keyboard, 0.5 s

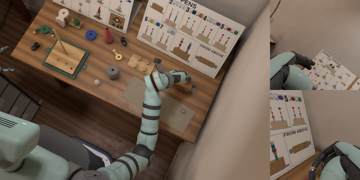R 178 1233 459, 7 83 55, 99 0 -12, 3, tips 15 27 90, 16 47 92, 5 38 54. L -519 1158 489, 94 1 34, 34 9 -94, 81, tips 13 10 103, 18 -89 104, 3 -89 105. Base. Camera 1368, -1 96 29, 100 1 0

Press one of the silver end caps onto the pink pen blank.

R> a1 f2 w2 k1 l1 x3 thumb 3 16 -9 index 3 -14 -11 middle 0 0 -1
